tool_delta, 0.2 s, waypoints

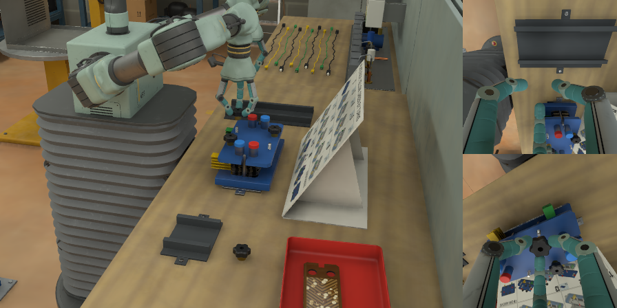R 23 549 1331, 0 100 0, 93 0 38, 29, tips 0 -21 146, 20 12 146, -21 12 146. L 53 518 1591, 0 100 -1, 96 0 29, 43, tips 0 29 147, 26 -15 146, -25 -15 146. Base. Camera 692, 1 46 89, 100 -1 0

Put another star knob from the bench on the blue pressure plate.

R498497527500500501484t500508497i489493495m510494496 L500500500500500499501t500501500i500500500m500500500 B500500500
